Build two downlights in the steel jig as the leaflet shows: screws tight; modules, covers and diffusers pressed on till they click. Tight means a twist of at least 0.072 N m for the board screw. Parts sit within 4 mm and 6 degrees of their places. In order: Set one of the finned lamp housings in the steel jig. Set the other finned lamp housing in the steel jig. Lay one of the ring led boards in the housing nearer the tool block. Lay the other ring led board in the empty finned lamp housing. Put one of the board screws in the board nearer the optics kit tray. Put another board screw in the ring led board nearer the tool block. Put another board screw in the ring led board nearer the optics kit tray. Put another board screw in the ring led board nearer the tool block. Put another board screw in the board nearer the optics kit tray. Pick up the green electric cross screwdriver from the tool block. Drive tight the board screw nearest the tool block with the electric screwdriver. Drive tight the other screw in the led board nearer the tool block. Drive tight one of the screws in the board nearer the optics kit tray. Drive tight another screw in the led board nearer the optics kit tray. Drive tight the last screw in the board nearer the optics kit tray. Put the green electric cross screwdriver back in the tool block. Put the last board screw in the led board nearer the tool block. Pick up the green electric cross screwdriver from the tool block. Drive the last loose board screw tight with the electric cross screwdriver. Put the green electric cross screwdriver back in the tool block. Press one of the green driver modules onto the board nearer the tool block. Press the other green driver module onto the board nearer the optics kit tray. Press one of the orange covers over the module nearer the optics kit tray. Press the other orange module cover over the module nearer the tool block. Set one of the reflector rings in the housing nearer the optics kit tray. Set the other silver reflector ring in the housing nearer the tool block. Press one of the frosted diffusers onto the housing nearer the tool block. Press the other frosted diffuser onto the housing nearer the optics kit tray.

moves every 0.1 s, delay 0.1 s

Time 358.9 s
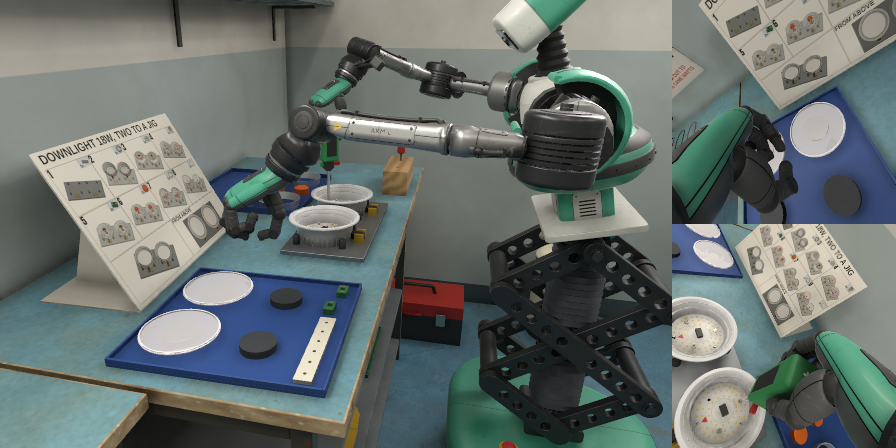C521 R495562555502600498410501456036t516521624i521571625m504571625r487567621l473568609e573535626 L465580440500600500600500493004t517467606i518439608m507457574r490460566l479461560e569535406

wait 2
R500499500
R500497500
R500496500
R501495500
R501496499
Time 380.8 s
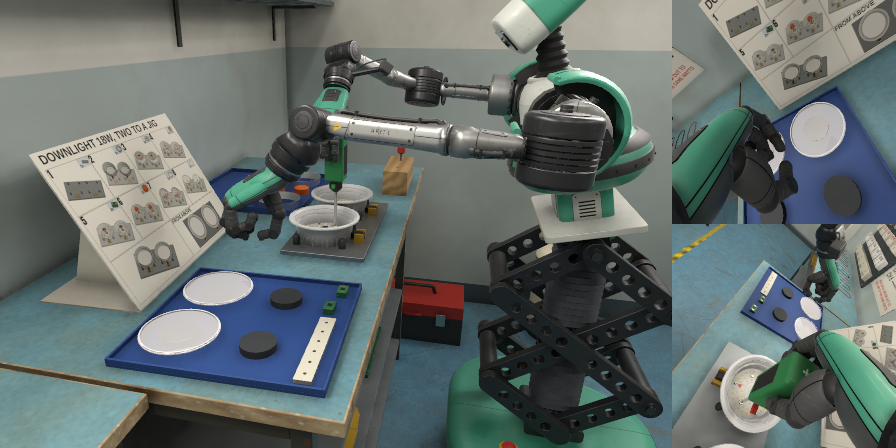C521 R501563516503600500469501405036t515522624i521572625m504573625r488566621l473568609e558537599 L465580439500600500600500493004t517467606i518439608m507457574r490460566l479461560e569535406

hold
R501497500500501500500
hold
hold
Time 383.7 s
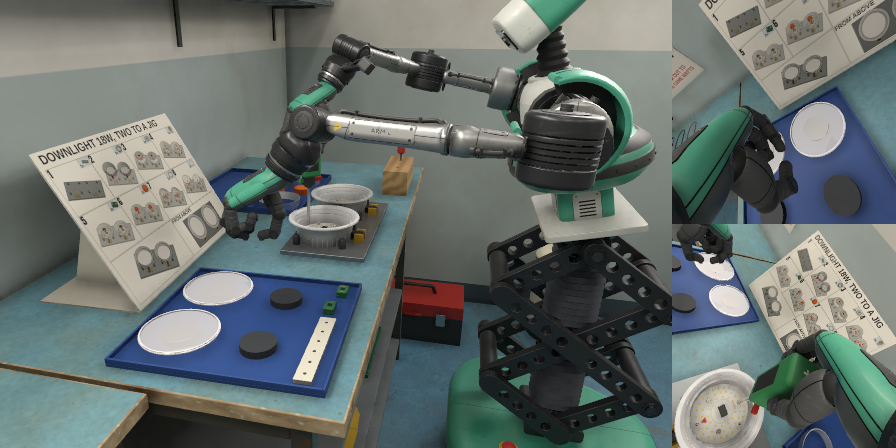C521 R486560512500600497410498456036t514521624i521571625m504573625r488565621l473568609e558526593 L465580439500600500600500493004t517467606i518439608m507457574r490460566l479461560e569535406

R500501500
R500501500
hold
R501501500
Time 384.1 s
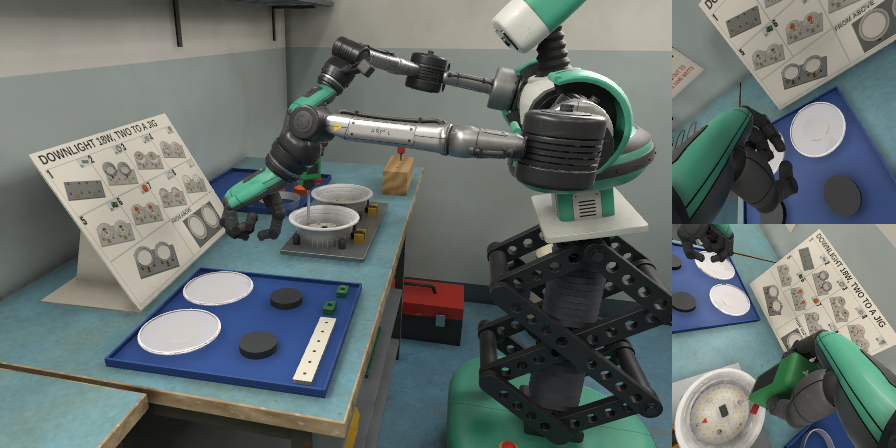C521 R486561512500600497410498456036t515521625i521571625m503572625r488564621l473568609e558527593 L465580439500600500600500493004t517467606i518439608m507457574r490460566l479461560e569535406

hold
R500500501
R500499501
hold
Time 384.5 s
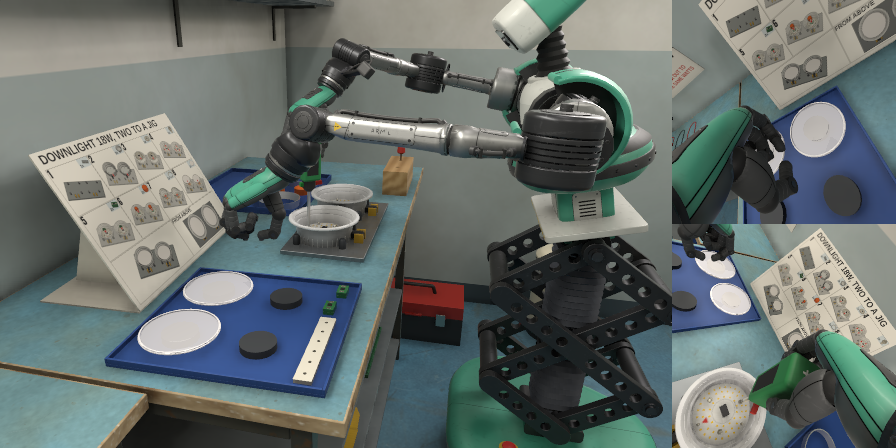C521 R486562512500600497410498456036t515521625i521571625m503572625r488564621l473568609e558527593 L465580439500600500600500493004t517467606i518439608m507457574r490460566l479461560e569535406

hold
R501501500
R501503500
R500505500
R500506500
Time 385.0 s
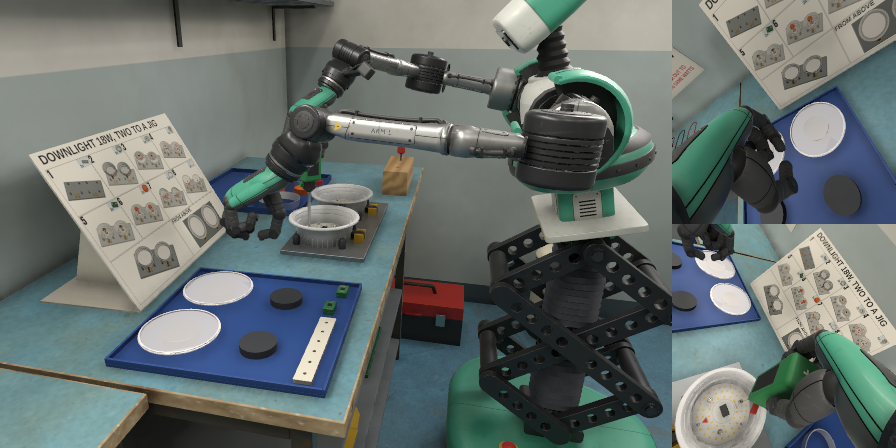C521 R486562512500600496410498456036t515521625i521571625m504572625r488564621l473568609e558527593 L465580439500600500600500493004t517467606i518439608m507457574r490460566l479461560e569535406

R500507500
R499508500
R499508500
hold
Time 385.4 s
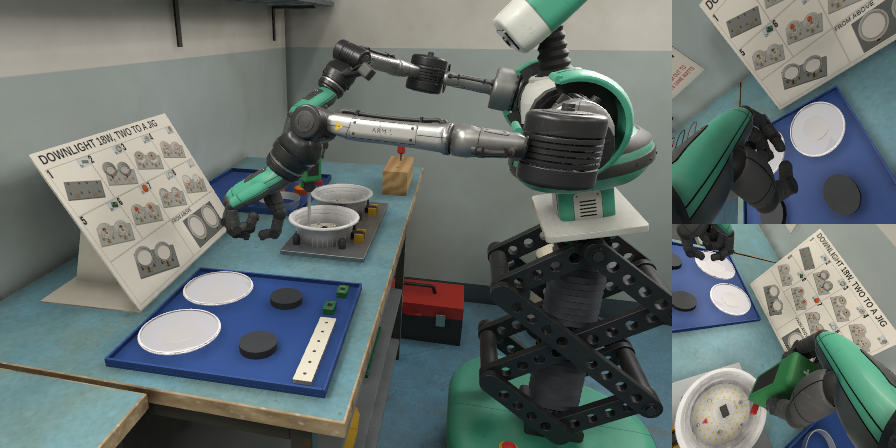C521 R486562512499600496410498456035t515521625i521571625m504572625r488564621l473568609e558528593 L466580439500600500600500493004t517467606i518439608m507457574r490460566l479461560e569535406

hold
hold
R500509501
hold
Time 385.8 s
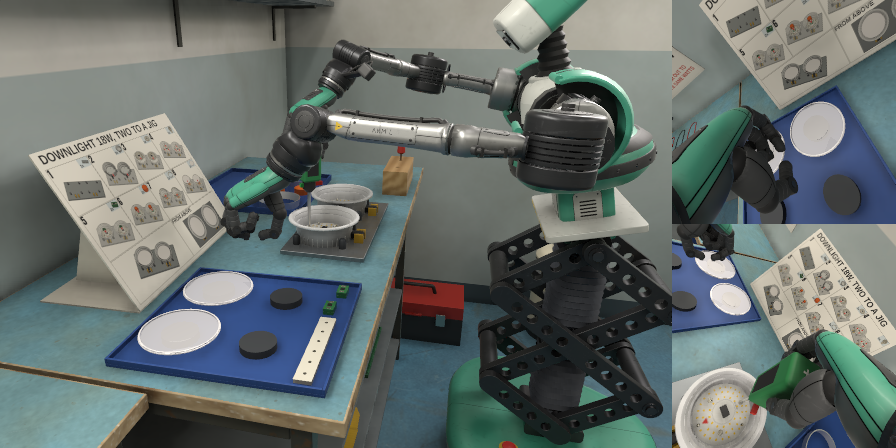C521 R486562512499600496410498456035t515521625i521571625m504572625r488564621l473568609e558528593 L466580439500600500600500493004t517467606i518439608m507457574r490460566l479461560e569535406

R499508500
R499508500
hold
hold
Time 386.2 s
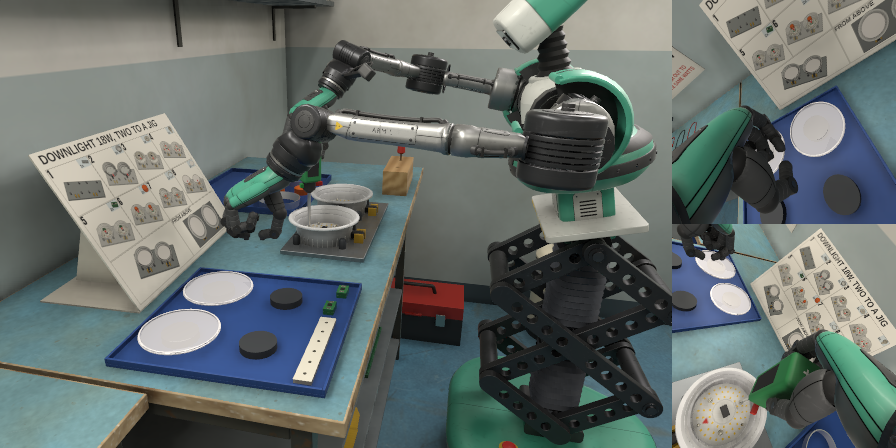C521 R486563512499600496410498456035t515521625i521571625m504572625r488564620l473568609e558528593 L465580439500600500600500493004t517467606i518439608m507457574r490460566l479461560e569535406

R500508501
Rt503546479r501495498
R499508500
hold
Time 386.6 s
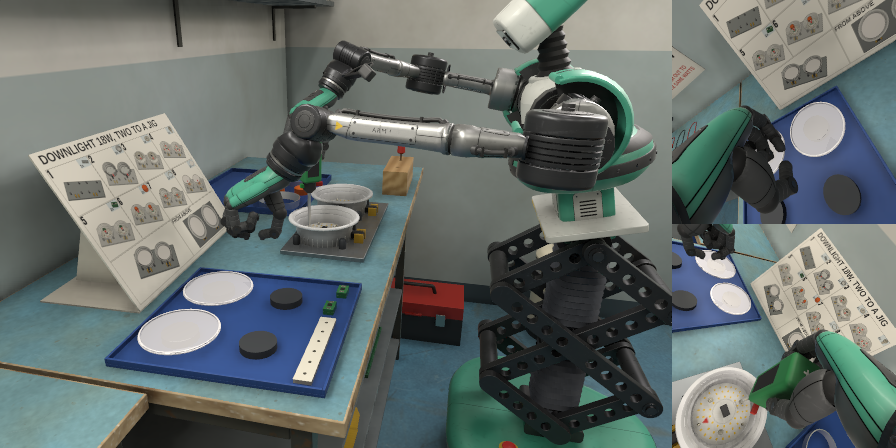C521 R486563512499600496410498456035t515521625i521571625m504572625r488564620l473568609e558528593 L466580439500600500600500493004t517467606i518439608m507457574r490460566l479461560e569535406

R499508500
hold
R500509501
hold
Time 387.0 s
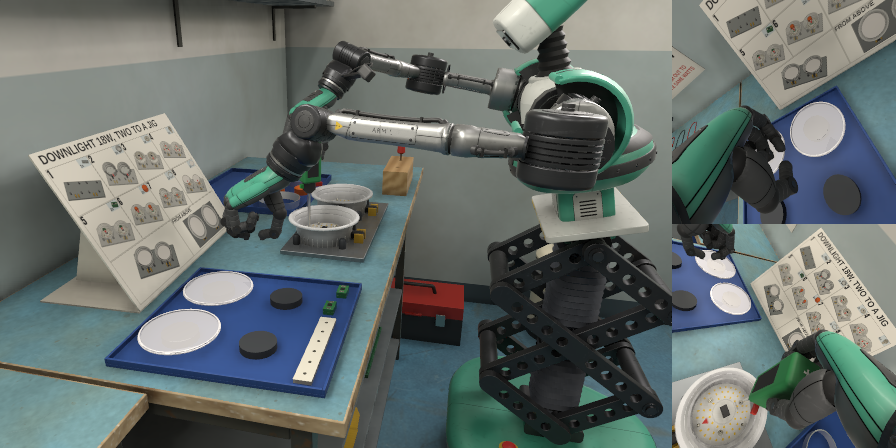C521 R486563512499600496410498456035t515521624i521571625m504572625r488564620l473568609e558528593 L466580439500600500600500493004t517467606i518439608m507457574r490460566l479461560e569535406

hold
hold
hold
hold
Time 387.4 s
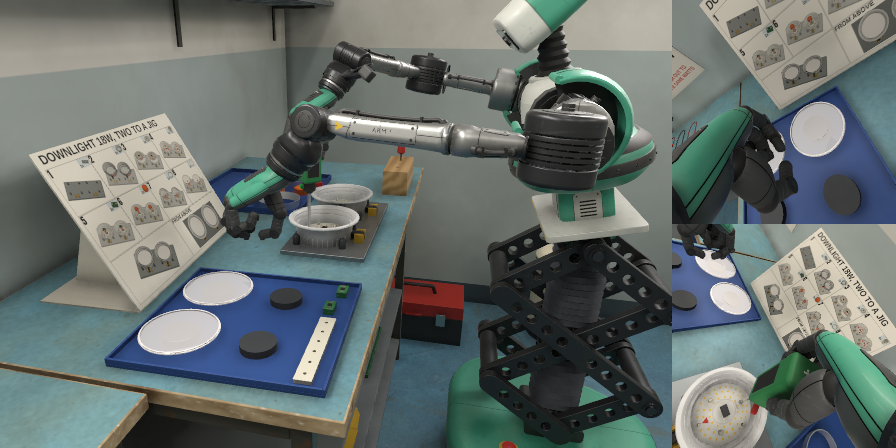C521 R486563512499600496410498456035t515521624i521571625m504572625r488564620l473568609e558528593 L466580439500600500600500493004t517467606i518439608m507457574r490460566l479461560e569535406

R499508500
R499509500
hold
hold
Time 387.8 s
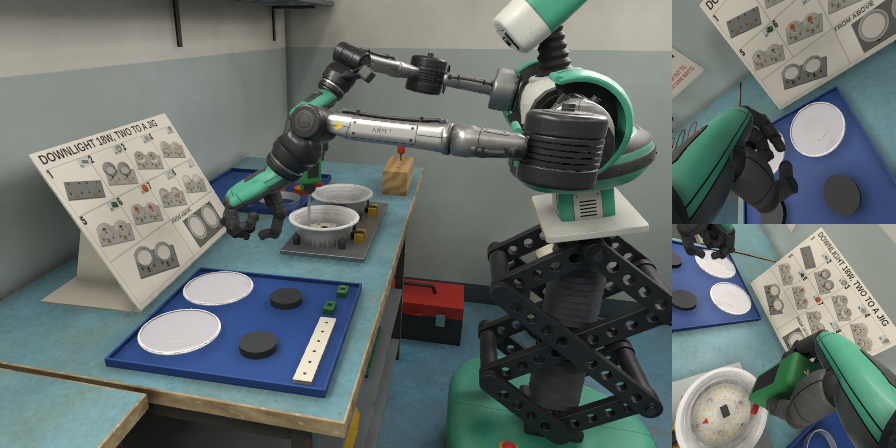C521 R486563512499600496410498456035t515521624i521571625m504572625r488564620l473568609e558528593 L466580439500600500600500493004t517467606i518439608m507457574r490460566l479461560e569535406

hold
hold
hold
hold
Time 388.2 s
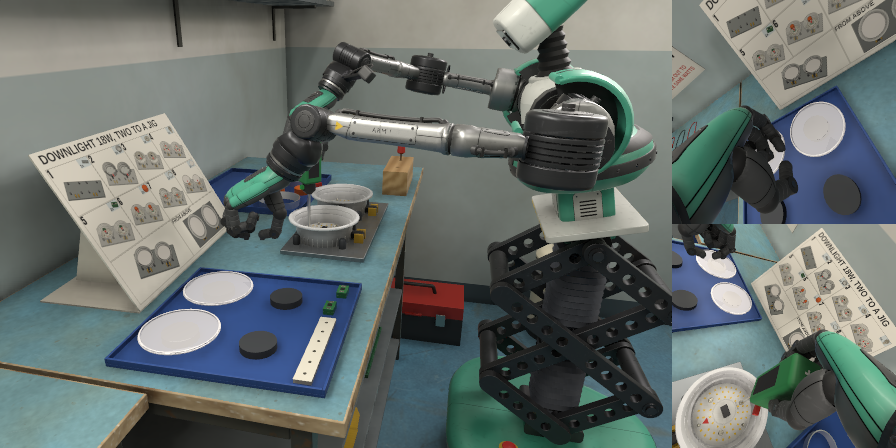C521 R486563512499600496411498455036t511521624i521570625m504573625r488565620l473568609e558528593 L466580439500600500600500493004t517467606i518439608m507457574r490460566l479461560e569535406

hold
Rt514546480i498476492m500483495
R499508502
Rt526547481i498482494m499482495
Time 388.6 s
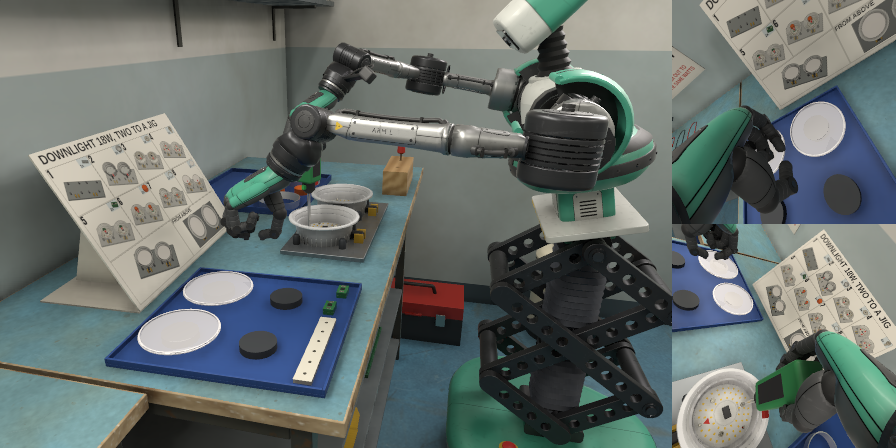C521 R486564511499600496411497454033t497521622i521565624m506574625r488567621l473568609e558529593 L466580439500600500600500493004t517467606i518439608m507457574r490460566l479461560e569535406

Rt528547481
R499508503500498499500t529548480r500492497
R499508503500492499500t530548479
R499508502501487499500
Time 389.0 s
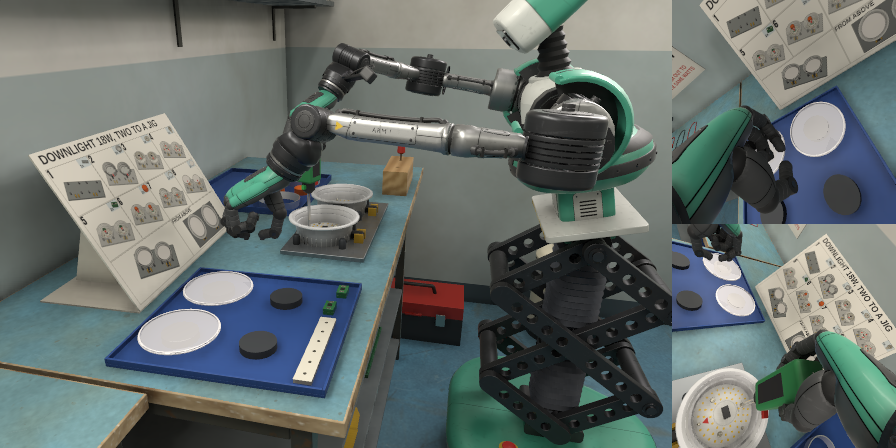C521 R486564512499600496414497450034t499521622i520566624m506574625r487566621l473568609e558529594 L466580439500600500600500493004t517467606i518439608m507457574r490460566l479461560e569535406

R498508502501484499500
R499508501501483499500t526549478i499478492m498482494r501495499
R499507501500484499500
R499507500500484499500
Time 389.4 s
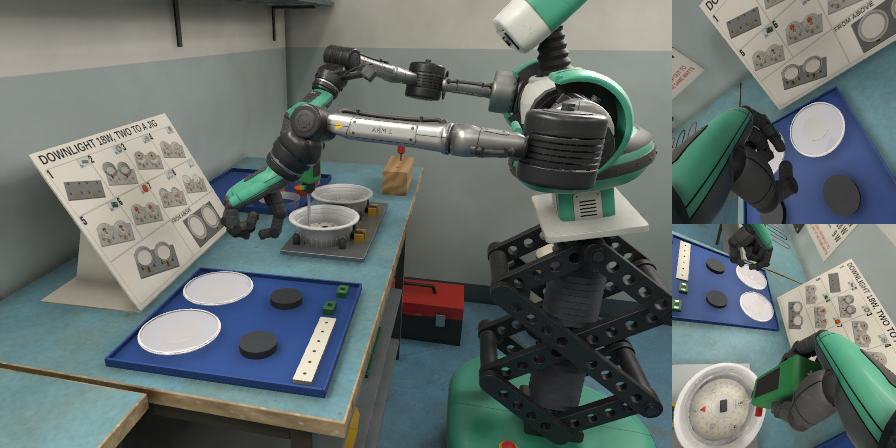C521 R486563513500600496427497432036t508521623i520569625m505574625r487563620l473568609e557532594 L466580440500600500600500493004t517467606i518439608m507457574r490460566l479461560e569535406

R500507500500483499500t519548478i500475491m500483495r501497499
R500506499500483499500
R500506499500483499500t514547478i500473491r500501501
R500506499500483500500e498500489
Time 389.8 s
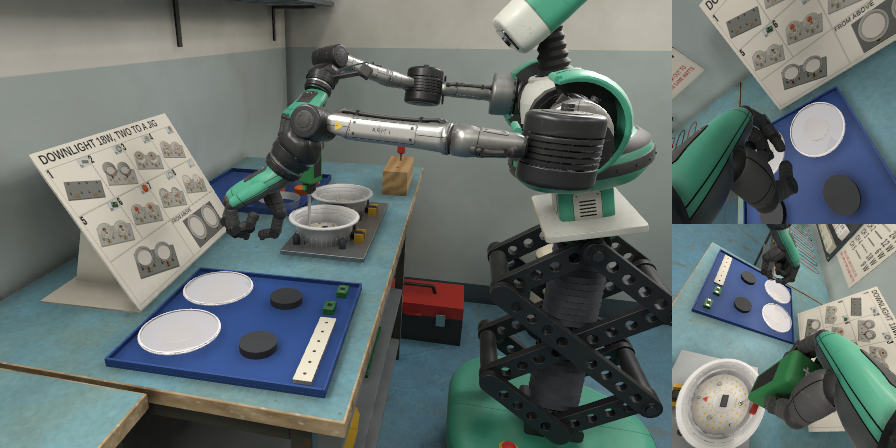C521 R486563513501600497449498414035t520522624i519572625m503572625r488559619l473568609e556535591 L465580440500600500600500493004t517467606i518439608m507457574r490460566l479461560e569535406

R500505500500483500500t509545479i501471490m501485495r500503501e498496488
R500505501500487500500t505544479r500504501e498496490
R500505500500494499500t502543480m501487496r500505501
Rt498542481m501488496r500501501
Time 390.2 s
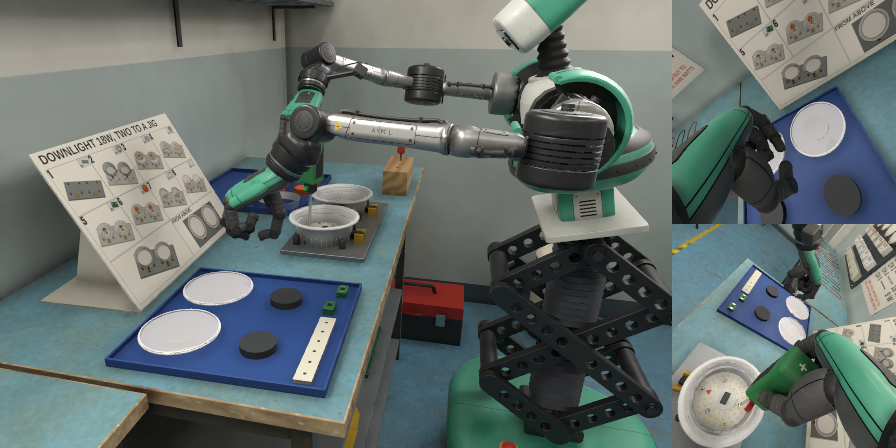C521 R486563512502600497469497405033t528524624i519573625m503570624r488561620l473568609e556534586 L465580439500600500600500493004t517467606i518439608m507457574r490460566l479461560e569535406

R500504501t497542481r500497500
Rt496542481
R499503501501498500500t495543481r501500500
R499502501501494500500t494543481r500504501e499495492
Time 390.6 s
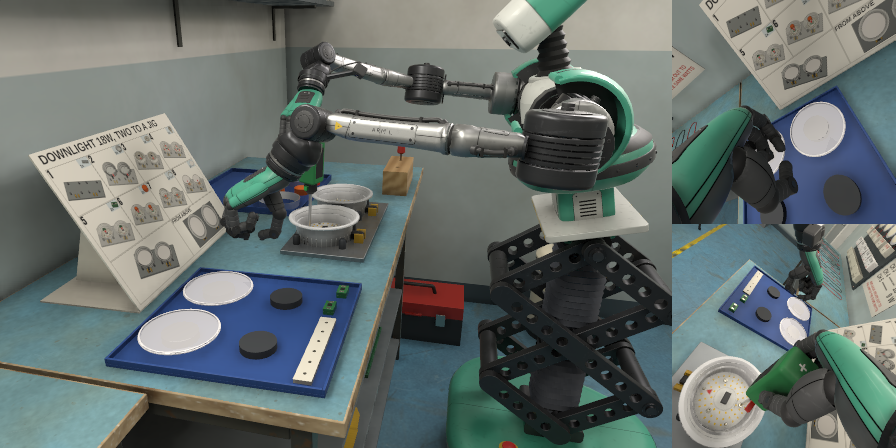C521 R486563512502600497470497405033t527524624i519573625m503570624r487561620l473568609e556534585 L465580439500600500600500493004t517467606i518439608m507457574r490460566l479461560e569535406

R499501501500493499500
Rt493543481r500501500
Rr501496499
Rt494543481r501494498
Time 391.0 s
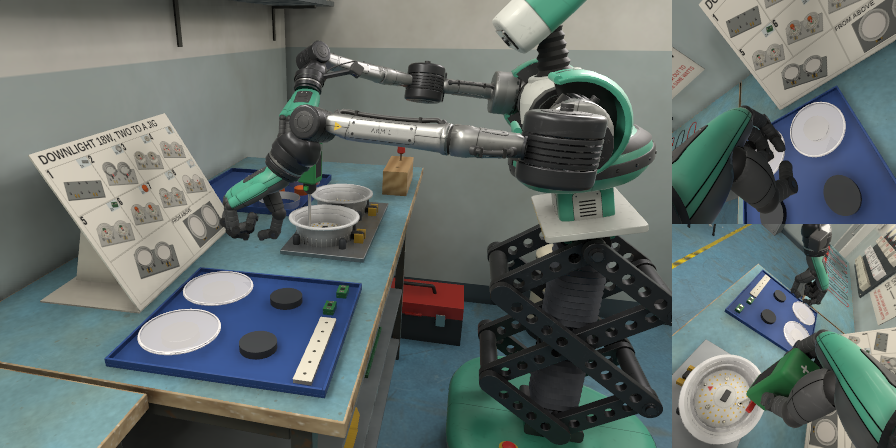C521 R486563513503600497477498403034t523523624i519573625m503571625r488565621l473568609e556533583 L465580439500600500600500493004t517467606i518439608m507457574r490460566l479461560e569535406

hold
R500501499501501500500t495543480r500496499
R500500499500504500500e501495506
R501499499500505500500e501493508
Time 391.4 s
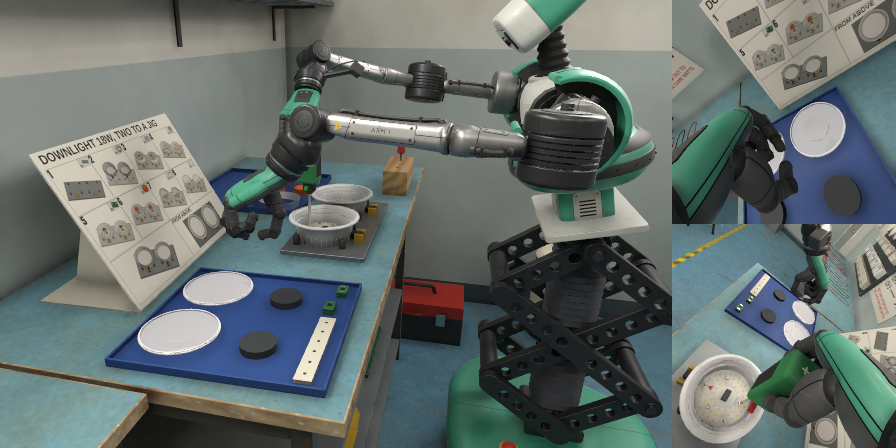C521 R486563513503600498475499403035t520523624i519573625m503572625r487564621l473568609e556532583 L465580440500600500600500493004t517467606i518439608m507457574r490460566l479461560e569535406

R501498501t496544480i501471490m502485495r501496499e501494506
R500497500e502495502
R500496500500501500500e501493500
R500495500r501498499e502494500
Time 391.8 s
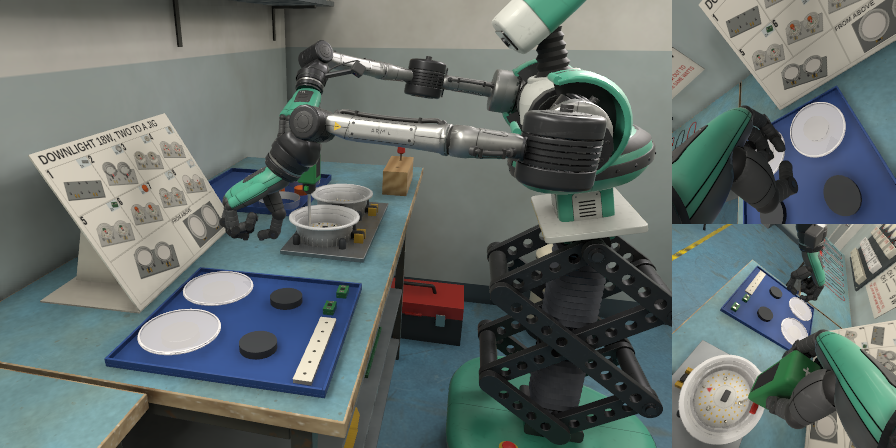C521 R486563513503600498472499404035t517523624i520573625m504573626r487564622l473568609e556530585 L465580439500600500600500493004t517467606i518439608m507457574r490460566l479461560e569535406

R501494500e502494500
R501494501e502495500
R501495501500500500500t500543481r501496498
hold
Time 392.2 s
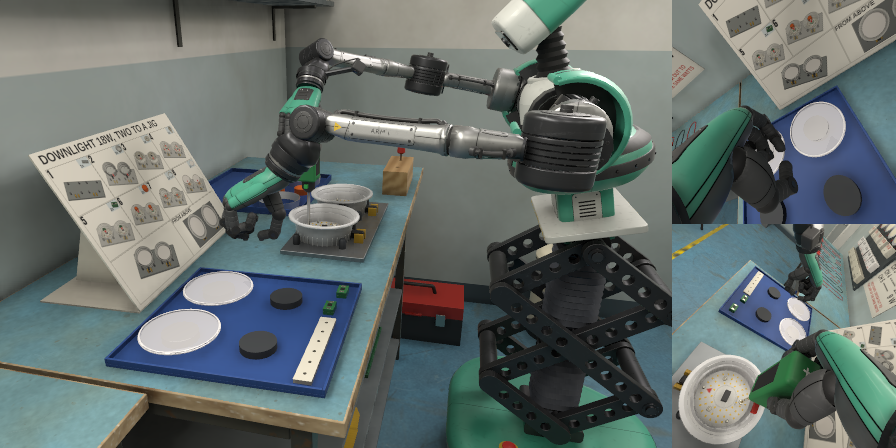C521 R486562513503600497470498404035t515523624i521573625m505574626r488565621l473568609e557528585 L465580439500600500600500493004t517467606i518439608m507457574r490460566l479461560e569535406

Rr501494498
hold
R501499500
R501501500
R501502500
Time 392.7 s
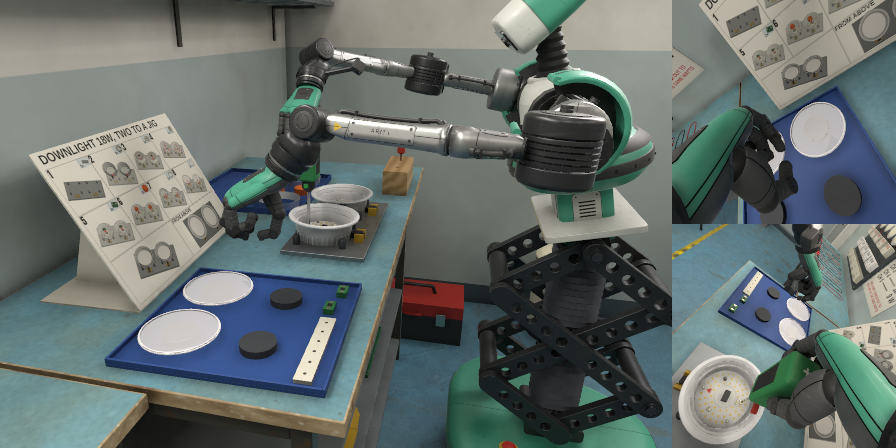C521 R486562513503600497470498405036t515522624i521572625m505573626r488563621l473568609e557527585 L465580439500600500600500493004t517467606i518439608m507457574r490460566l479461560e569535406

R501501501r500496499
R501501501
hold
Rr501497499
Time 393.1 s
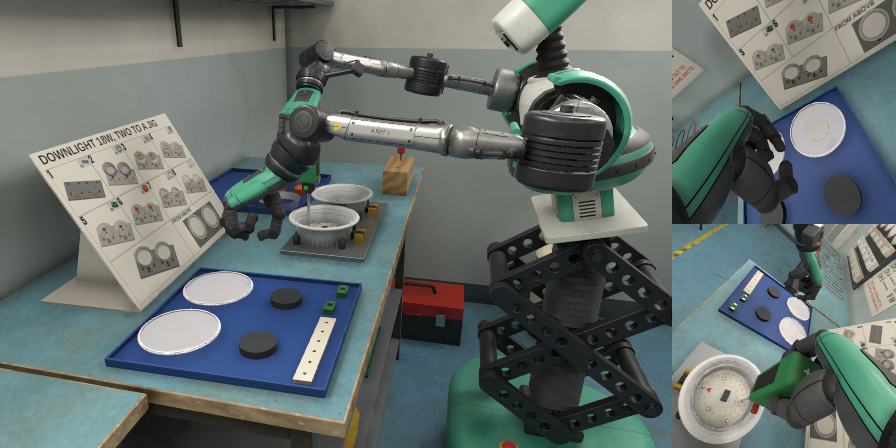C521 R486563513503600497470498405036t514522624i521572625m505573626r488563621l473568609e557528585 L465580439500600500600500493004t517467606i518439608m507457574r490460566l479461560e569535406

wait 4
R501498500t502544480m500483494
hold
hold
R501498500501504500500
R501498500500508500500
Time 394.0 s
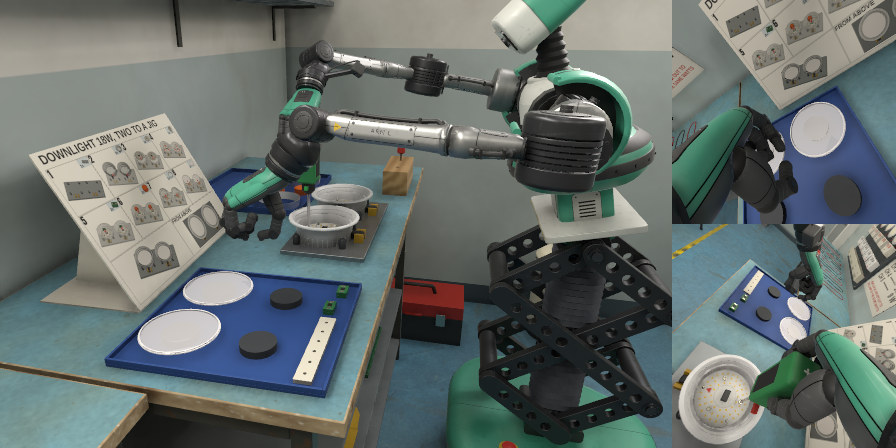C521 R486563513503600497470498405036t514522624i521572625m504574626r488563621l473568609e557528585 L465580439500600500600500493004t517467606i518439608m507457574r490460566l479461560e569535406

R501498501500510500500
R501498500500509500500
R501497500500506500500t505544481r500495498
R501497500501503501500
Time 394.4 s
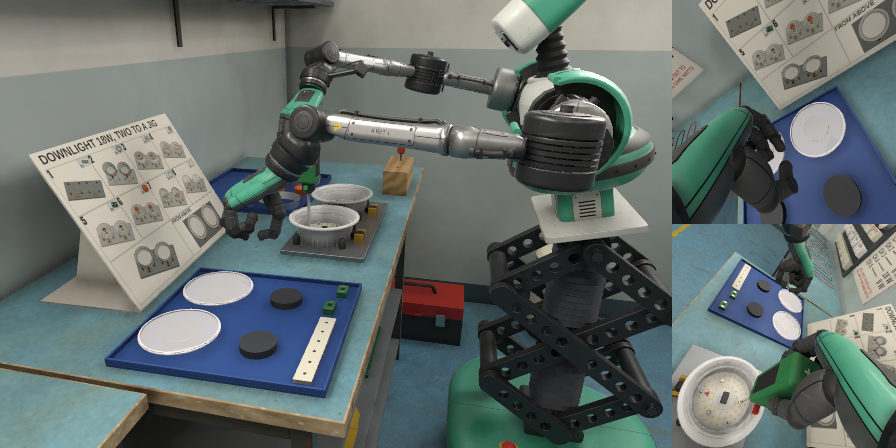C521 R486563513502600497458498409036t513522624i521572625m505574626r488564621l473568609e557527589 L465580440500600500600500493004t517467606i518439608m507457574r490460566l479461560e569535406

R501496500
R501496500500501500500
R501495500t506544481m500482494r501498499
R500495500500501500500
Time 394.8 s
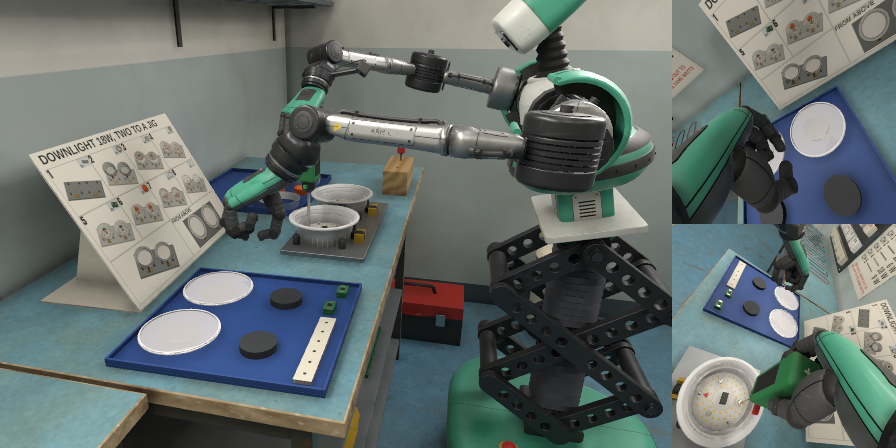C521 R486563513502600498456499410036t513522624i521572625m505574626r487562620l473568609e557526590 L465580439500600500600500493004t517467606i518439608m507457574r490460566l479461560e569535406

R500496500
Rr501497499
hold
hold
R501494501500502500500
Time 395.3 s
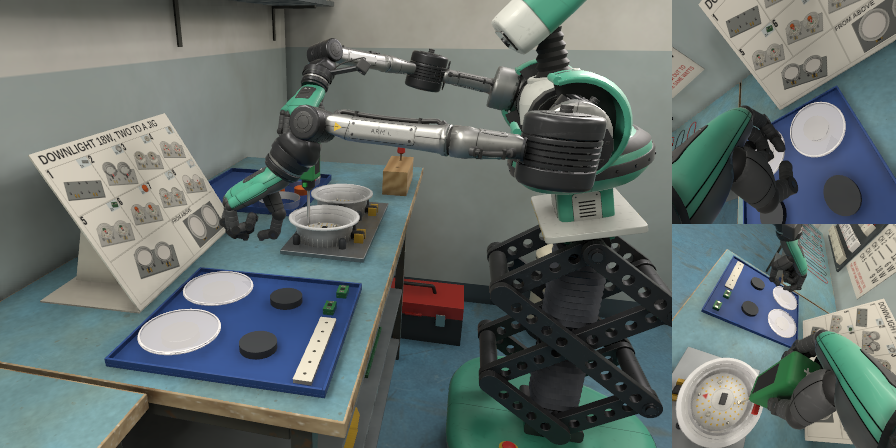C521 R486561513502600498455499411036t514522624i521572625m504574626r488562620l473568609e558526590 L465580439500600500600500493004t517467606i518439608m507457574r490460566l479461560e569535406

R502490500500505500500
R505490497500509500500
R507495493500514500500e505485506
R509498490500517500500e506482505
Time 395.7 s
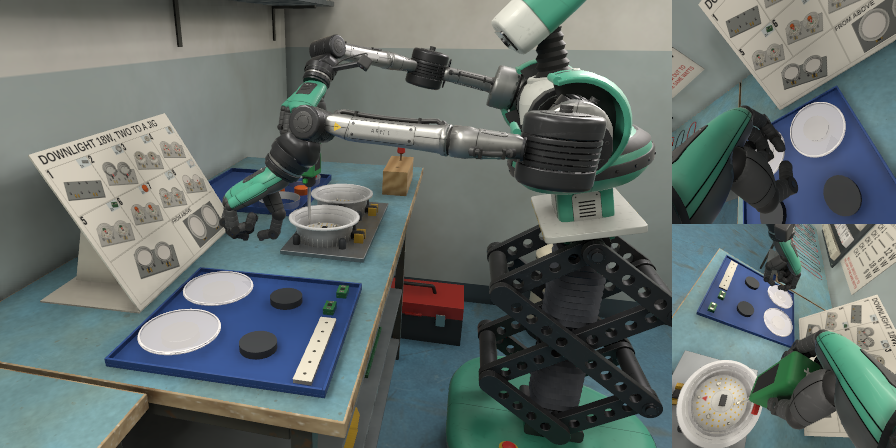C521 R487559512502600497449499414036t514522624i521572625m504574626r488562620l473568609e558523591 L465580439500600500600500493004t517467606i518439608m507457574r490460566l479461560e569535406

R510497489500519500500t506544480e507480503
R510498489500519500500e505482500
R509498489500519500500e508480497
R509498489499519500500
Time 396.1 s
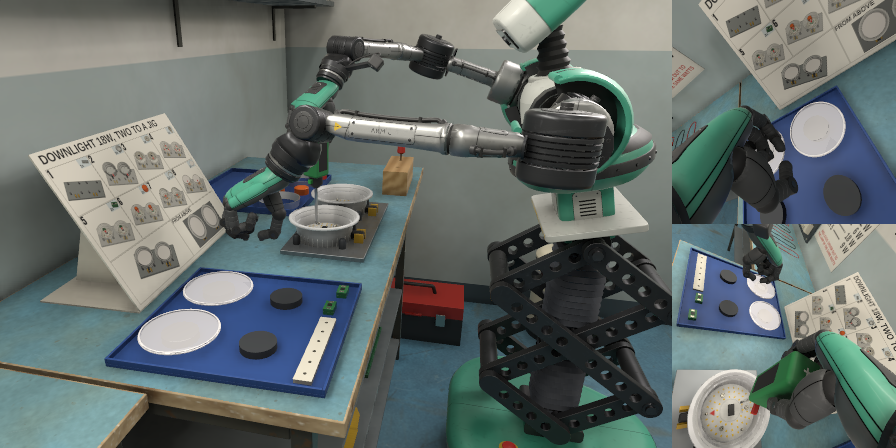C521 R490559508501600497428499430036t515522624i521572625m504573626r488562620l473568609e561516592 L465580439500600500600500493004t517467606i518439608m507457574r490460566l479461560e569534406

R509497490499518500500r500499500
R508496492500515500500
R507498493500511500500
R504499496500506500500
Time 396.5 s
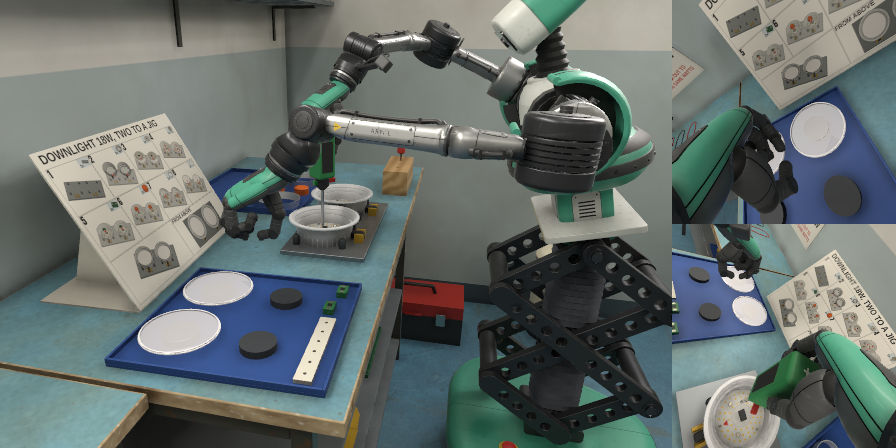C521 R494559504501600496413499451036t515522624i521572625m504573626r488562620l473568609e563508589 L465580439500600500600500493004t517467606i518439608m507457574r490460566l479461560e569535406

hold
hold
hold
R504499500r501500500
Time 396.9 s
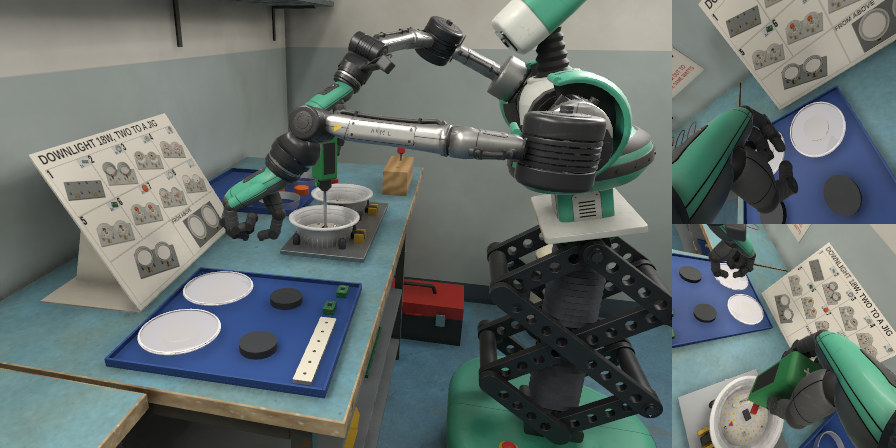C521 R494559503501600496410499455036t515522624i521572625m504573626r488562620l473568609e564507587 L465580439500600500600500493004t517467606i518439608m507457574r490460566l479461560e569535406

R507500499
R507501499
R505501499
R502501500
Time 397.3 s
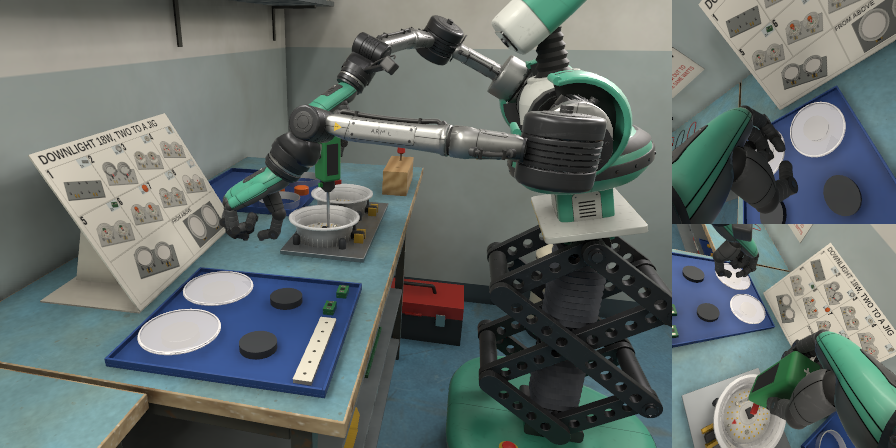C521 R496560503500600496411499455036t515522624i521572625m504573626r488562620l473568609e564507588 L465580439500600500600500493004t517467606i518439608m507457574r490460566l479461560e569535406

R501501500
R500501501
R500501501
R500501501
